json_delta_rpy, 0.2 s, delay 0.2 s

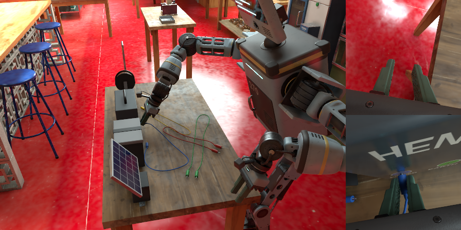R 630 -216 60, 51 0 -86, -1 -100 0, 13. L 380 461 169, 43 0 -90, 0 -100 0, 30. Base. Camera 698 1085 903, -15 -84 -53, -98 19 -3

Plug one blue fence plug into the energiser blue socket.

{"right": {"position": {"x": 2.9, "y": 0.2, "z": -0.1}, "rotation": {"roll": 0.0, "pitch": -0.2, "yaw": 0.1}, "grip": 0.00}}
